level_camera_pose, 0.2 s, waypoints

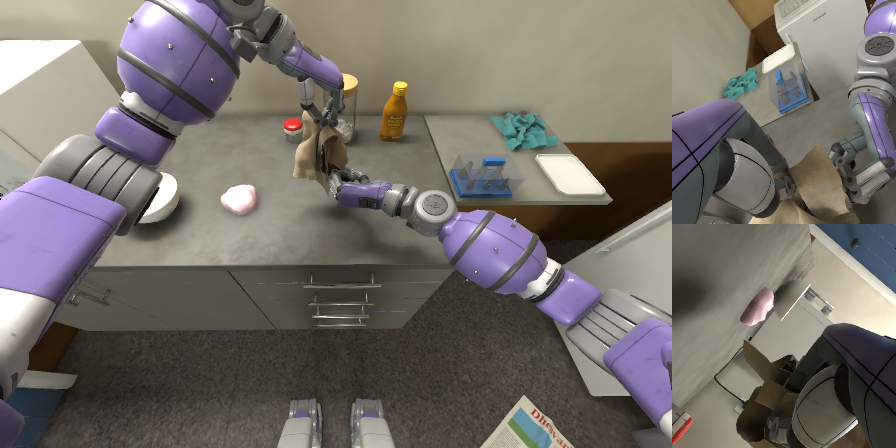R 11 385 423, -36 0 93, -93 11 -36, 0, tips 16 37 121, 17 56 121, 6 43 72, -10 40 64. L -25 273 427, 1 100 0, -97 1 -24, 0, tips 17 -49 120, 17 -60 126, 4 -52 123, -12 -50 121. Base. Head 0 54. Camera 1411, 0 81 58, 100 0 0
R503596356464500593407511464000t500500500i500500500m500500500r500500500 L494568357501600500403501476000t500500500i500500500m500500500r500500500 B500500500 E500500

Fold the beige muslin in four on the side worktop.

Rt502519492i503483493m500500497r500500497 Lt503477487i502523491m501505497
